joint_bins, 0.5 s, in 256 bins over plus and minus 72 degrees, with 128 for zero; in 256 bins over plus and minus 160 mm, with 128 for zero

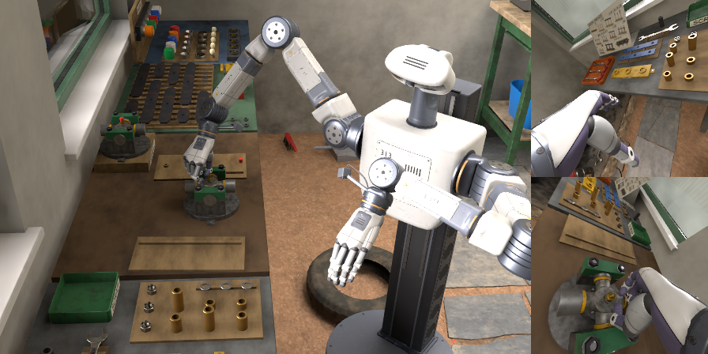R joints 3 136 -64 108 32 33 68, 313 -580 92, 0 1 -100, 97 24 0, 5, tips 17 32 107, 18 62 108, 6 43 74, -10 40 66, -21 39 59. L joints 101 35 -80 124 69 -97 85, 476 72 214, 0 0 -100, -100 0 0, 96, tips 15 12 123, 21 -106 124, 4 -106 125, -13 -107 122, -28 -104 102. Torso joints 600. Base. Camera 1386 609 1085, -64 -56 -52, -66 75 1

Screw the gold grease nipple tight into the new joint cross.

133 132 128 142 130 119 125 15 128 128 128 128 128 128 128 128 128 128 128 128 128 128 128 128 128 128 128 128 128 128 255 128 128 128 128 128 128 128 128 128 128 128 128 128 128 128 128 128 128 128
